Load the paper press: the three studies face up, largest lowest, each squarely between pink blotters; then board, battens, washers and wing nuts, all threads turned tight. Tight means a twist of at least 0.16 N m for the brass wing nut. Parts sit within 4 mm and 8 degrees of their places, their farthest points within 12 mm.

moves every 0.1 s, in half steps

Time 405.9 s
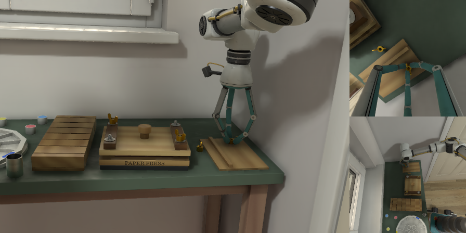C517 R542589492500600500584500555011t500492699i510507699m488507699e541493402

hold
R498492498t500509497i486492495m516492494
R498484498500498500500
R498472498500488500500
R500464498500474500500
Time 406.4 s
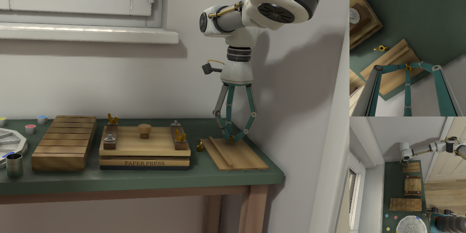C517 R542586492500600500581500558011t500491699i511507699m488508699e541492402

R502472498500444500500
R504484498500412500500e508480505
R506498496500390500500
R508502497500382500500
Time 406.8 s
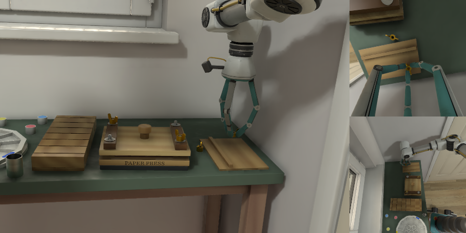C517 R543584492500600500550500586011t500491699i511507699m488508699e543489402

R506504496500380500500
R506504496500378498500
R506504496502378498500i485493494
R508508499502384500500
